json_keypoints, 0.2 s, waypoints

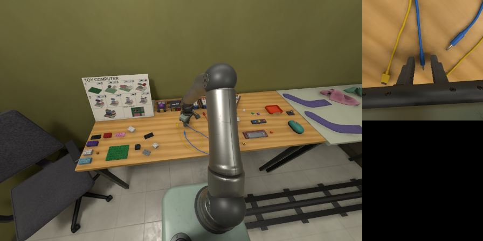R 559 45 25, 0 0 -100, -73 68 0, 28. Base. Head -6 50. Camera 9 142 729, 64 -7 -77, -11 -99 0
{"arm": {"points": [558.4, 44.2, 145.0, 576.2, 28.0, 25.0, 541.1, 61.0, 25.0]}, "base": [0.0, 0.0, 0.000], "head": [-0.105, 0.874]}

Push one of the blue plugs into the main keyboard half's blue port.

{"arm": {"points": [558.3, 43.2, 135.7, 576.4, 27.0, 15.8, 541.3, 60.0, 15.7]}, "base": [0.0, 0.1, 0.000]}
